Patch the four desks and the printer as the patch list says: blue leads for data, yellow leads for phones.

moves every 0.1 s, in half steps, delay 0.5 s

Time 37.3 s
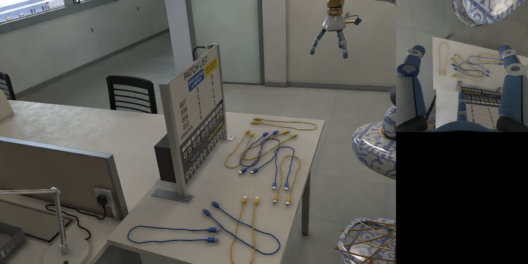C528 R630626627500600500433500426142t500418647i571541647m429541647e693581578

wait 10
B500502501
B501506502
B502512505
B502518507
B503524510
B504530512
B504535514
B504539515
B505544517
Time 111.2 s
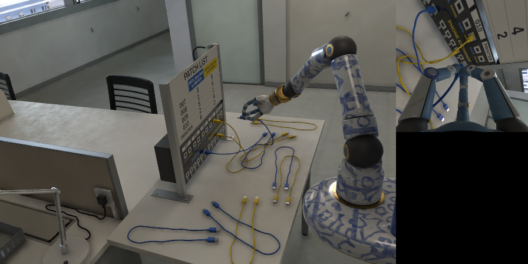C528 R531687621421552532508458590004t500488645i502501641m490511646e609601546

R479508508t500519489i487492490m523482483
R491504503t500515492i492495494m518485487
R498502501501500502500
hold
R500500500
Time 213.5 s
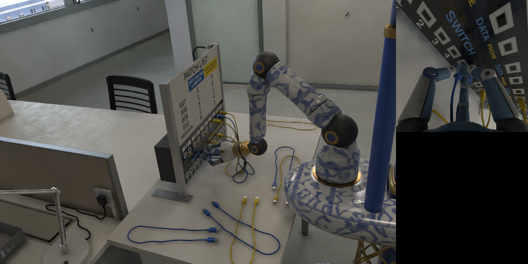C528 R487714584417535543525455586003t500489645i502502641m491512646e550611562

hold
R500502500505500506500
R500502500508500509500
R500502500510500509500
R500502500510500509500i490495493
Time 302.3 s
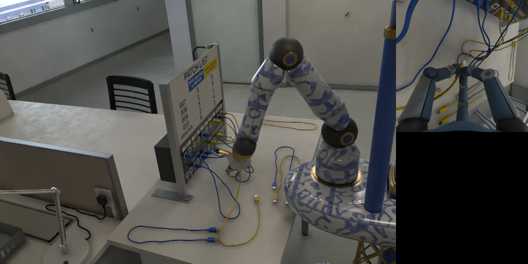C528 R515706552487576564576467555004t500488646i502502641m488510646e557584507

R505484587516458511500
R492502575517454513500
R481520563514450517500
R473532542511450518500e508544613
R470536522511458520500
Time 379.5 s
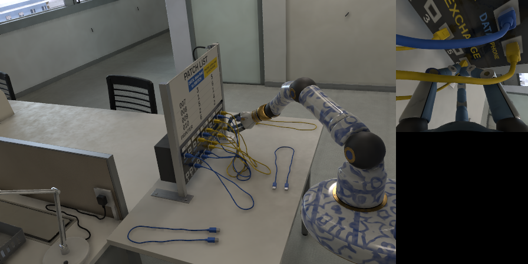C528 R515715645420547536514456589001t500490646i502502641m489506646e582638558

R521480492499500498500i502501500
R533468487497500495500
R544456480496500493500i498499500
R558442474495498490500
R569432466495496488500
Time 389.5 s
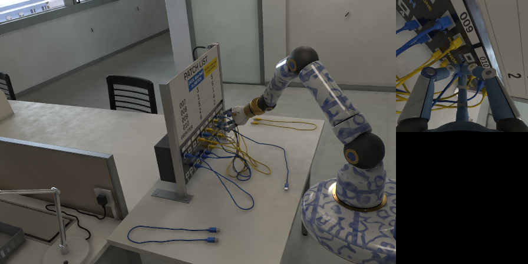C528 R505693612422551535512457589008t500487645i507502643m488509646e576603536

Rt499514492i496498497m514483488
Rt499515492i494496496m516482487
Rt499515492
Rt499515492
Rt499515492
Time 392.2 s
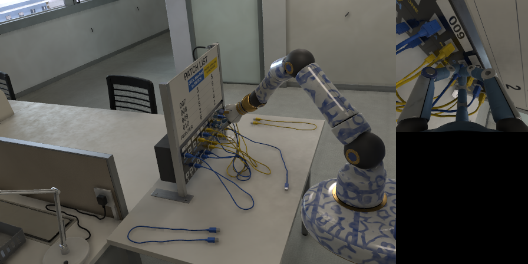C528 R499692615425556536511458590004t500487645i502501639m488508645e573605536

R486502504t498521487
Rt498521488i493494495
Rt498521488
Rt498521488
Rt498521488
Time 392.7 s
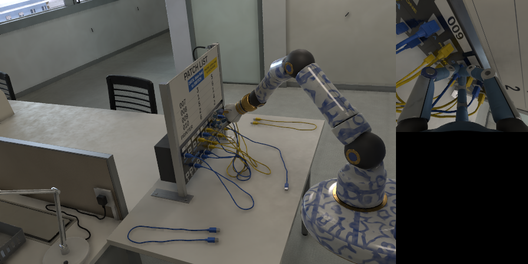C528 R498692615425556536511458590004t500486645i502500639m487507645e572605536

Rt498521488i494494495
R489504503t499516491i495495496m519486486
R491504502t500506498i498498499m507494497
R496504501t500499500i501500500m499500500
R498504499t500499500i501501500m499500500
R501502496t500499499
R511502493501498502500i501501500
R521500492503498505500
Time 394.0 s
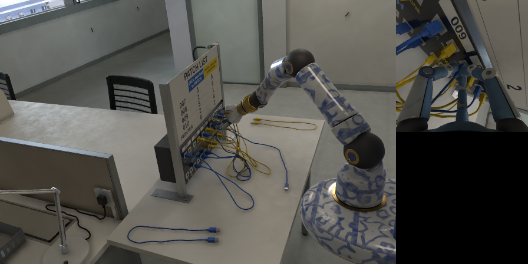C528 R500692614424555535511457590009t500484645i503501639m486509646e573604536

Rt500498501i508505504m498501501
hold
Ri503502501m499501500
Rt500502500i499500501m502499500
Rt500505500i497499501m504498500
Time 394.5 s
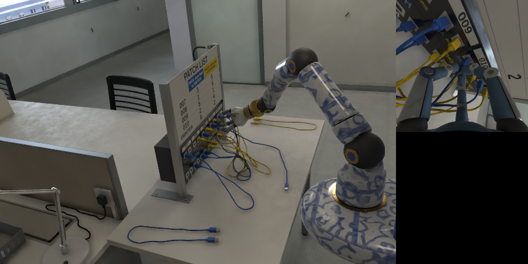C528 R504693612420547536514456588014t500483646i509505643m485508646e576604537

hold
Rt500505500i496498500m504498500
Rt500501500i498499499m502499499
Rt500506497i491495495m509495495
Rt500501499i498499499m501499499
Rt500507497i492495496m508496496
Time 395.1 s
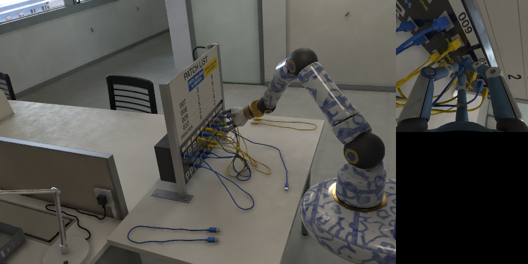C528 R504693612420547536514456588016t500485646i514508647m486508647e576604538

Rt500504499i496498499m505497498
Ri497498499
R498500501m504498498
R495500503i498499499m504497498
R493500504
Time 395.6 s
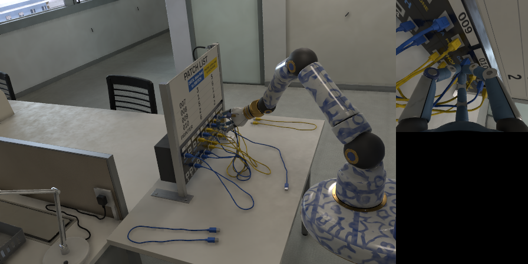C528 R503693612420547536514456588005t500489645i508505644m491505645e576604538

R488500505
R486500504
R484500504m505498498
R484500506t500504498
R482500505t500505498i497499499m507497498
R484502506t500506497i498499499m508496496
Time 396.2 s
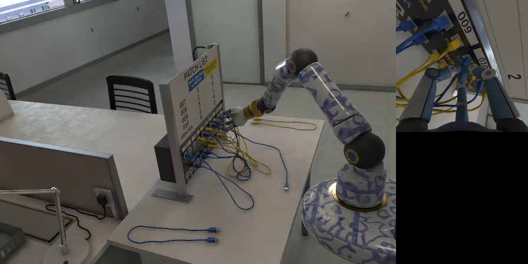C528 R503693613420547537514456588002t500490646i506503644m491505645e576605538

Rt500504498i501501501m505497497
hold
hold
Rt500505498
hold
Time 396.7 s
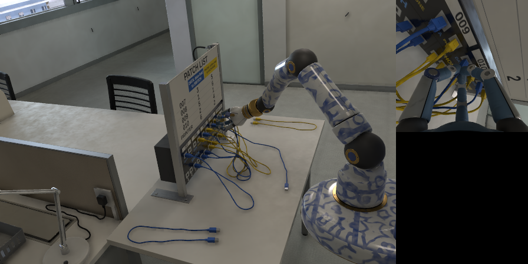C528 R502693613420548537514456588001t500489646i503502642m491505645e575605538

R484502504
hold
R482504503m506498498
R482504505
hold
hold
R480502504
R477502506
hold
R482504505
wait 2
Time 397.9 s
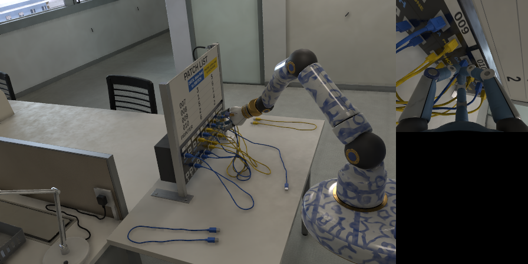C528 R502693614420548537514456589001t500489646i502501641m490505645e575605538

R487504502
R492504500t500500499i506504504m502500499
R494504498t500492500i514508505m495504500
R497504497t500487501i519510505m489506501
R499504498t500487501i520511506m488506501
R502500499i521512506m492504501
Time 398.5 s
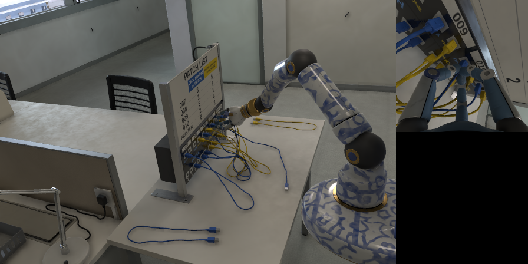C528 R501693614420548537514456589001t500489646i502501641m489505645e575606538

R514496494t500497500i511506503m495503501
R528490490499500498500i502501501m496502501
R545484482496500493500i498499500
R560478474495500488500
R579474465493496488500m501500500
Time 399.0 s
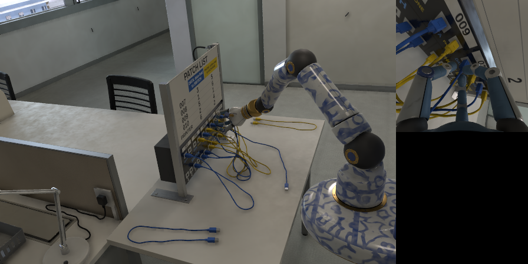C528 R501693613420547536514456588023t500478646i514508644m482510646e575605538

R590476456493488488500
R590492452495470488500
R583510448497452491500
R574528449498442493500
R566536449499436498500
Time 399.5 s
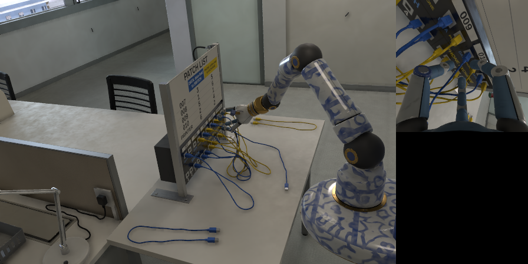C528 R511690610422552536512457589036t500475647i522513647m477513647e579599534

R562538448499434498500
R559536449499434498500
R557536448499434498500
R557538448499434498500
R557538448499434498500
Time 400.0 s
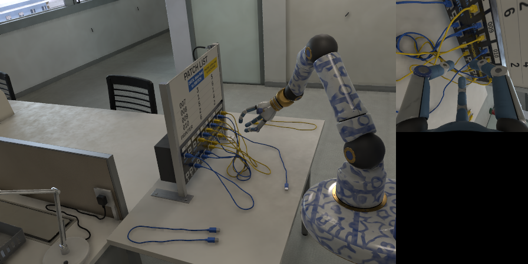C528 R533690596420560510481459589035t500475647i522513647m478513647e589594533

R557536448499434498500
R555536448500434500500
R556538446500432500500
R554540445501434498500
R550544446501438498500e481526509
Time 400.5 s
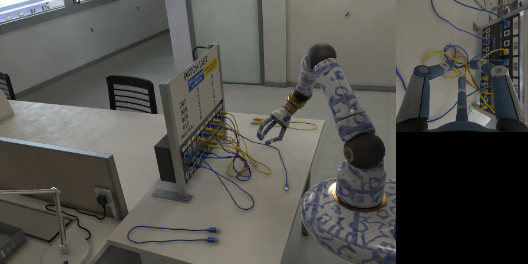C528 R549699581429561464434460563035t500475647i522513647m478513647e592605545

R535558452501452498500e470530508
R522568461501468498500e460538509
R509562471501484498500
R499548481501494498500
R498526491
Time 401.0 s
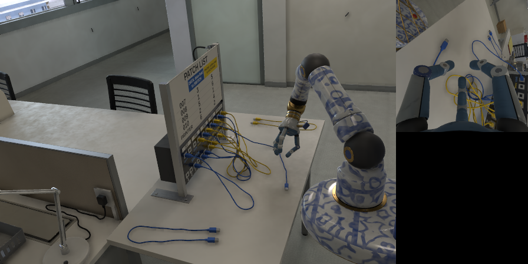C528 R566709566462561431410460515035t500475647i522513647m478513647e589615550

hold
hold
hold
R475512472500496500500t500502499i497498499m502499499
R455526447500494500500t500506498i492495497m508495497
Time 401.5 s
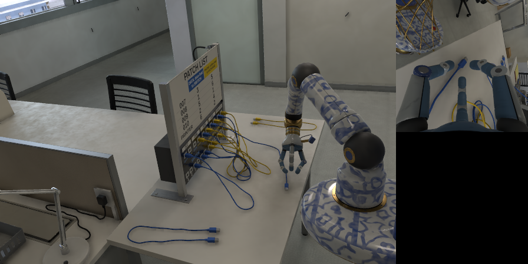C528 R572724556481561423409461492035t500475647i522513647m478513647e582623553

R462532453500496500500t500502500i497498499m502498499
R484530478t500506498i493496497m507495497
R496524493t500498502i503502502m497502502
R497516497t500498501
R498510499i505503502
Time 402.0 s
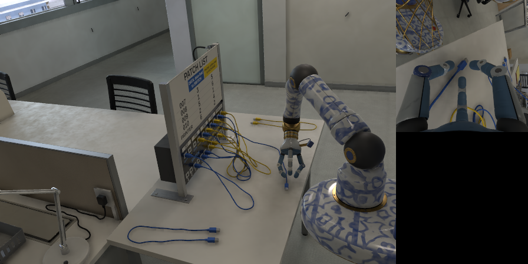C528 R568727552482561423409461490033t500476646i521512646m479512646e581623552

Rt500494503m495502502
Rt500492503
Rt500491504m493501502
Rt500496503i498499500m498499502
R498504499t500503502i493496500m504496501
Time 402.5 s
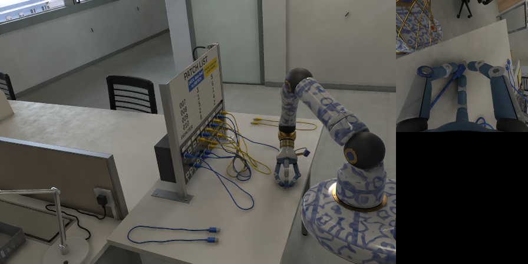C528 R565733547483561423409461489024t500482644i519511646m484511645e576626552

R496502499t500507502i490494500m507494501
R496502499t500501500i495497498m504496498
Rt500508495i486492491m514490491
R500502500t500516489i479488483m524484481
Rt500519489i478487484m524483481
R500502500t500513493i492495495m515486488
Ri496497498m516486488
Rt500515492i494496497m519484486
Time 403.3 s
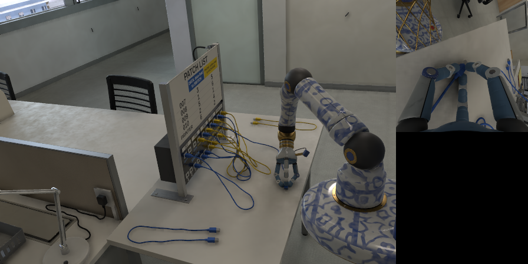C528 R565733547483561423409461489015t500486646i513508647m487510647e576626552

Rt500517490i491495495m521482483
Rt500518489i490494494m522481481
hold
hold
R500496500
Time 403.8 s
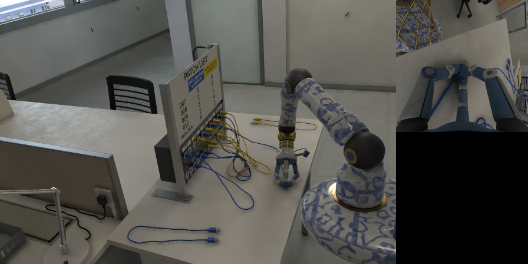C528 R565733547483561423409461489005t500487644i504502639m489509645e576626552

R500488500
R500476500i491494494m522480481
R502464501500498500500t500513493i498498499m516483487e509472490
R502460501t500512494i499499500m514483488
R500464500
R498478499
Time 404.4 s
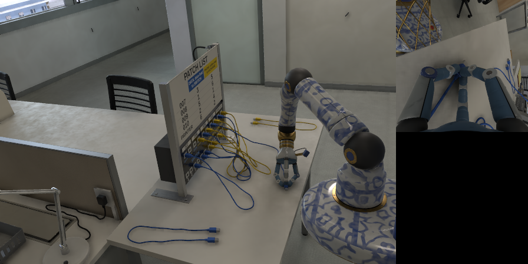C528 R565733547483561423409461489005t500487644i503502639m489509645e576626552

hold
hold
Rt499513493m514482488
R500498500
R501484502
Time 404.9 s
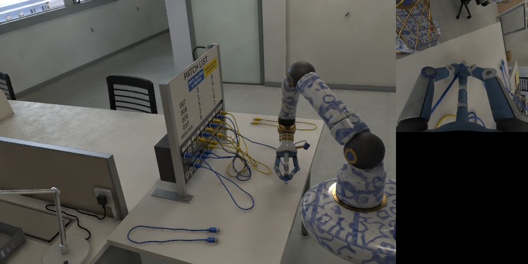C528 R565724547484562423409461488005t500486645i503502640m489509645e577619549

R500468506500502500500t499514492i500499500
R489454507500512500500
R474446509500524500500
R455452505499540502500
R437464500498554501500t499514492i500500501m514481487
R429472500498562501500t499516490i498499499m516480485
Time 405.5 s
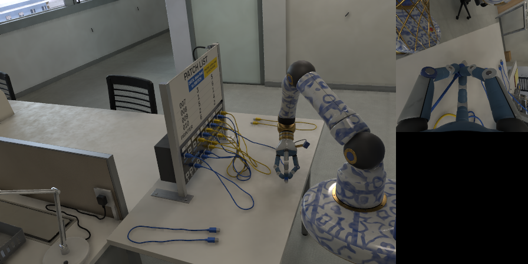C528 R565722548484561423409461488005t500486645i503502640m488508645e578618548

R427474499498564501500t499518489i495497497m519479482
R428476497499564502500t499520487i492496494m521477479e517452465
R428476497499564502500i492496495
R426476496499564502500t499520487i493496495m521477480
R426476496499564502500t499520488i494496496
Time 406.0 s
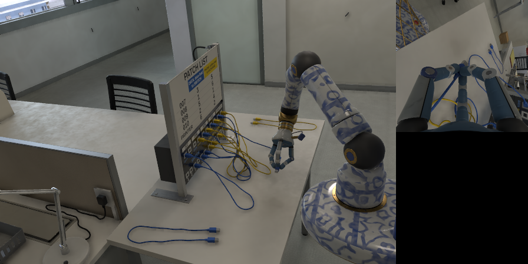C528 R555711549463561430409461514006t500486645i504502640m488508645e580608543

R426476495499564502500
R426476495499562502500
R425476494499562502500
R423476493499564502500t499519488i495497497
R423480493499562502500
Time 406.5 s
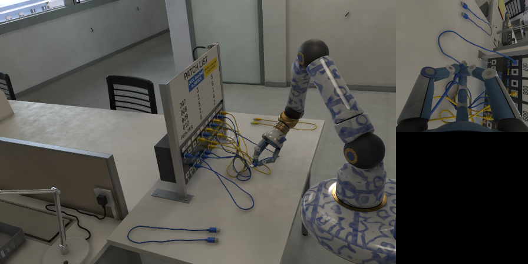C528 R534704549430560462432460562005t500487644i503502640m488508645e583596532

R420488495499560502500t499520487
R424508502499546502500
R429528508501530502500t499520488i496497498m521476480
R442538514501516502500t499519488
R456540516
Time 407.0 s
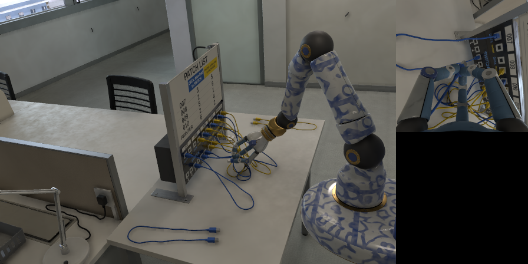C528 R511697550420559511484460590005t500487644i503502640m488508645e579585514

R466538515501502502500
R469536514t499520488i497498498m521476479
R469532512501500502500t500517492i489494492m523485484
R472530510t500514493i491495494m520487487
R474528511501500502500t500513494i493496495m518488488
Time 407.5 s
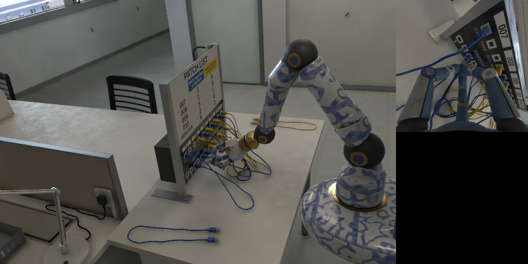C528 R494701552426558535512461591005t500487644i503502640m488508645e566590510

R476524510m518486488e472530504
R481520509e477524501
R488514507502500501500e487516502
hold
R498502499
